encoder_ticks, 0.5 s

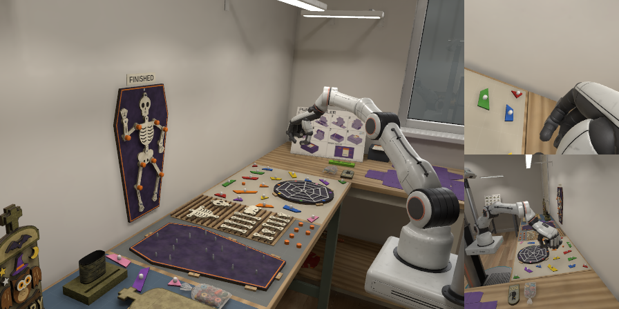R joints 41 51 37 0 69 -51, 730 -485 160, 1 0 -100, 97 -25 1, 8, tips 24 45 155, 25 88 157, 9 62 105, -14 57 94, -30 55 85. Torso joints 393. Base. Camera -26 1282 641, 52 -81 -28, -83 -56 5
2520,2634,2470,2046,2830,1469,8,24,45,155,25,88,157,9,62,105,-14,57,94,-30,55,85,393,0,0,2048

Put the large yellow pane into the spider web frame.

2519,2635,2458,2039,2842,1470,8,24,45,155,25,88,156,9,62,106,-14,58,94,-29,55,85,339,0,0,2048
